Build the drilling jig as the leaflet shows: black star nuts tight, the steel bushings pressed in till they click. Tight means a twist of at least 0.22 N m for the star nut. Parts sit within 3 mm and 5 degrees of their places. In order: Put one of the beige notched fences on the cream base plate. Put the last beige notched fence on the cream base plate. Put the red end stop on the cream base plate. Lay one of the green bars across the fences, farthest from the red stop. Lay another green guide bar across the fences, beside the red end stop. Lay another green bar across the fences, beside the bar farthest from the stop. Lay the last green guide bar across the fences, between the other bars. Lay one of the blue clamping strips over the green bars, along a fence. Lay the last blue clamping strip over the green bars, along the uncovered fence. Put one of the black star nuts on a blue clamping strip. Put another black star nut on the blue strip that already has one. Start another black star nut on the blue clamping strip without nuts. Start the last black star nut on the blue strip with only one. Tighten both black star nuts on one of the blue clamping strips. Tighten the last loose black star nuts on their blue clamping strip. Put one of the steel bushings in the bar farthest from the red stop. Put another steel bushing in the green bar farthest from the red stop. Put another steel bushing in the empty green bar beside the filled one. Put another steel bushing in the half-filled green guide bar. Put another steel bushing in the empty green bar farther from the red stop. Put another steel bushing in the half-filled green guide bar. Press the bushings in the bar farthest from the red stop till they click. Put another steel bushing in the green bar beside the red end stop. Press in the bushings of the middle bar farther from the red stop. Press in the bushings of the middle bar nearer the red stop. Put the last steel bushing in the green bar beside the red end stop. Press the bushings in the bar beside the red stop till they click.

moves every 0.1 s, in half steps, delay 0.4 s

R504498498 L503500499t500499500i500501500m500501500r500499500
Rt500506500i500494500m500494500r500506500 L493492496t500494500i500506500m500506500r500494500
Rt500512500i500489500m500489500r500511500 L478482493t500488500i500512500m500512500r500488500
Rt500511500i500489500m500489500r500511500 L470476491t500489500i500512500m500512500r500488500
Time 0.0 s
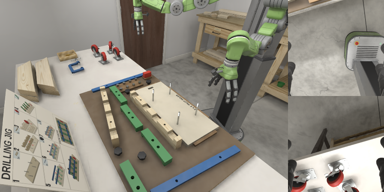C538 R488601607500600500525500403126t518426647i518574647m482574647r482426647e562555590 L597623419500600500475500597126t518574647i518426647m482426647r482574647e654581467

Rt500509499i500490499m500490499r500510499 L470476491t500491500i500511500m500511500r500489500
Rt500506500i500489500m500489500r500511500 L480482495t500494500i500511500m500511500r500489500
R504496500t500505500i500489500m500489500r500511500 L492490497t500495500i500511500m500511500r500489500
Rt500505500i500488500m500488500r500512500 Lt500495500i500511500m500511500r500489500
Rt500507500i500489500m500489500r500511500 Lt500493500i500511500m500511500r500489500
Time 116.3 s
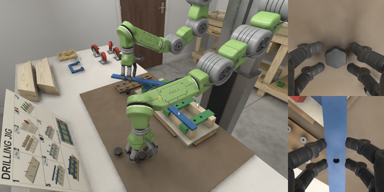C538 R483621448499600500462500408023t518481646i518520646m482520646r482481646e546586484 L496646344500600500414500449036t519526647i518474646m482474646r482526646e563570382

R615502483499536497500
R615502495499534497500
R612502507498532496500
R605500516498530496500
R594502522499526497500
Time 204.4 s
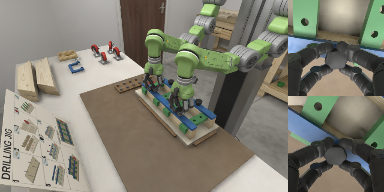C538 R512624431500600500581500441006t521490644i518512645m482511645r482487645e564584484 L538624386500600500545501411004t521508643i518488645m482489645r482512645e608578417

R502496504500624500500t498517491m500471483 L503498499498622499500
R502496504500624500500i500470483m500471484r500529484 L502498501498624499500i500534479r500465478
R502496504500624500500t498517492i500470484m500472485r500528485 L502498501500624500500
R502496504500624500500t498516492i500471484 L502498501500624500500
R502496504500624500500i500472485m500473485r500527486 L502496501499624502500
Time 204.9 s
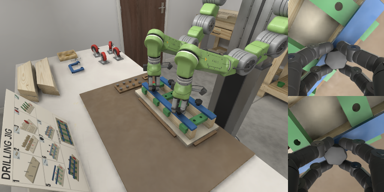C538 R511624431500600500482500402006t521490645i518512646m482511645r482487645e563587483 L538624386500600500440500420004t521508643i518488645m482489645r482512645e607582417

R502498504500620500500t498515492i500473486m500474486r500526487 L502496501499620502500
R503496502498602499500t498515493m500475487r500525488 L500496500500600500500
R503496502498580499500t498514493i500474487m500476487 L500498500500580500500
R503498502500568500500i500475487m500476488r500524488e497498498 L501496503499568502500t497482489m500533479e490516497
R503498502500556500500t498513494i500476488m500477489r500523489 L500496504499556502500
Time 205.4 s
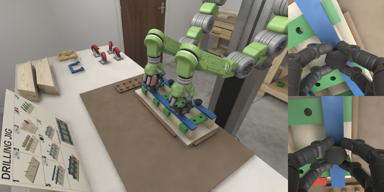C538 R511624431500600500404500472007t521490645i518512646m482511646r482487646e563589482 L539624386500600500402500518004t521508643i518488645m482489645r482512645e606586417

R503496502500532500500t498511495i500479490m500480491r500520491 L500496504500532500500
Rt498513494i500476489m500478489r500522489
R503498502500502500500i500477489
Rt498512494m500478489r500522490
Ri500478489m500479490r500521490
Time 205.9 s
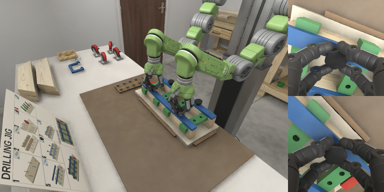C538 R511624431500600500404500527007t521490645i518513646m482511646r482487646e563589482 L539624386500600500426500567004t521508643i518488645m482489645r482512645e605589416

R503498502500498500500t499511495i500479490m500480490r500520491 Lt498482490i500533480m500532480r500466479
R504498500500494500500t499504498i500488495m500489495r500512495 L501496503499496502500t498491495i500521489m500521489r500478488
R504498500498492499500t499494500i500501499m500503499r500499499 L501496503499492502500t498505501i500502498m500501498r500498498
R504498500498488499500t498488501i500509500m500510500r500491500 L501496503500488500500t498514503i500490501m500490501r500509501
R504498500500478500500t498488501i500510500m500511500r500491500 L501498503500478500500t498514503i500489502m500489502r500510502
R504498500500456500500t498491501i500509500m500510501r500491501 L501498503500456500500t498514503i500489502m500489502r500511502
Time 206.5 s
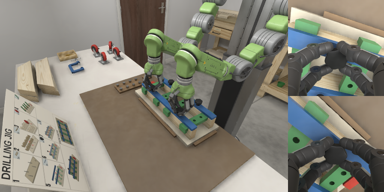C538 R511624431500600500404500527007t521490645i518513646m482512646r482487646e563589482 L539624386500600500426500568004t521508643i518488645m482489645r482512645e605589416

R503498502500430500500t499497501i500504501m500505501r500496501 L502498501500430500500t499505501r500506501
R502496504500404500500t499500500i500501500m500501500r500499500 L503498502500404500500t499500500i500499500m500499500r500501500
R502496504500386500500t500501500i500499500m500499500r500501500 L503498502500384500500t500498500
R502498504500378500500t500501500e500494500 L503498502500376500500t500498500i500502500e504476500
R501498503500376500500 L503498502499376502500r500499500
